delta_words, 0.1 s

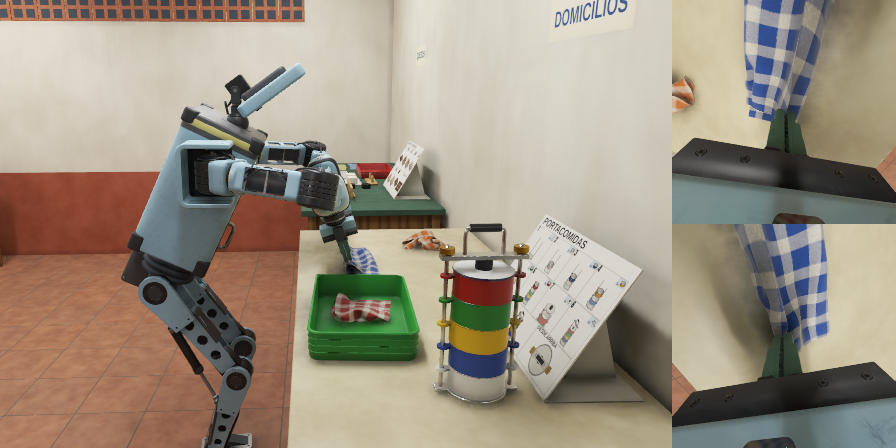R 36 526 1598, 29 96 3, 96 -29 3, 2. L 29 526 1819, 31 95 2, -95 31 -3, 2. Base. Camera 580, 0 25 97, 100 0 0

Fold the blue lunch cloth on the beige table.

R left 16 down 11 near 1 tipright 3 close 2 L left 16 down 10 tipright 2 close 2 B500500500
